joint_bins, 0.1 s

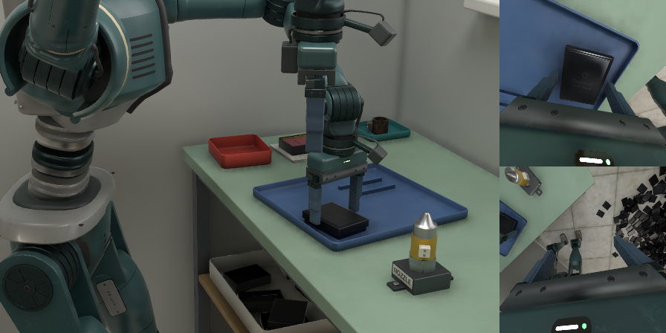R joints -23 135 28 111 -52 75 -144, 401 -283 1172, 0 0 -100, 0 -100 0, 110. L joints 90 24 -118 93 88 -62 -160, 453 100 886, 0 1 -100, -76 -65 -1, 87. Torso joints 469. Base. Camera 383 -1337 1514, -6 93 -35, 100 7 1

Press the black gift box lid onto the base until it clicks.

128 128 128 128 128 128 128 255 133 131 131 135 130 123 131 203 128 128 128 128
